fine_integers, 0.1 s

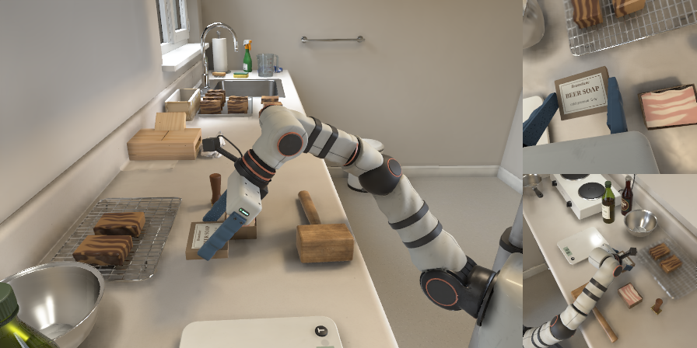R 431 -495 76, 49 -42 -76, -66 -75 0, 92. Camera 774 -11 433, -64 -65 -41, -71 70 -1
43103,-49545,7612,25676,-9609,9460,9246

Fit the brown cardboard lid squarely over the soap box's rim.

38401,-51837,7613,25565,-9771,9303,9200
